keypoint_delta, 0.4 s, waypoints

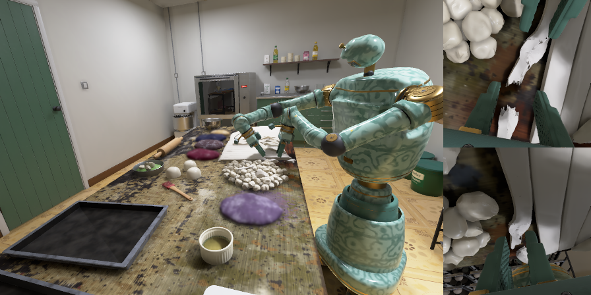R 200 394 1068, 56 82 -9, 15 1 99, 20. L 283 390 1049, -26 97 3, 14 1 99, 39. Base. Camera 445, -2 31 95, 100 6 0

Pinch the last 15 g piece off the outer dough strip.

R499500500500500501500500501 L456508503500501506498501493 B500500500
